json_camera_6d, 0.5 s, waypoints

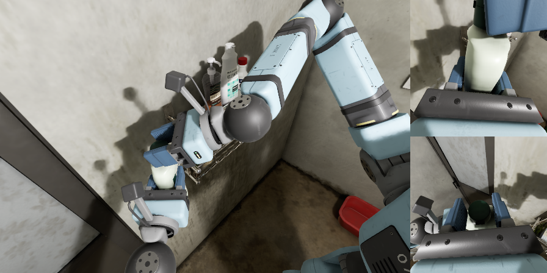R -89 20 353, -91 28 30, 2 -70 72, 47. L -81 87 412, 2 -70 72, 100 -4 -7, 43. Camera 1867, -8 -72 -69
{"right": {"position": [-0.089, 0.020, 0.353], "rotation": [-0.416, -0.657, -0.629, 0.022, -0.698, 0.716], "gripper": 0.047}, "left": {"position": [-0.081, 0.087, 0.412], "rotation": [-0.082, -0.715, -0.694, 0.996, -0.045, -0.072], "gripper": 0.043}}

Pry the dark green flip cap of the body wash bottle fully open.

{"right": {"position": [-0.058, 0.021, 0.352], "rotation": [-0.412, -0.656, -0.632, 0.022, -0.701, 0.713], "gripper": 0.007}, "left": {"position": [-0.080, 0.086, 0.410], "rotation": [-0.075, -0.717, -0.693, 0.997, -0.040, -0.067], "gripper": 0.033}}
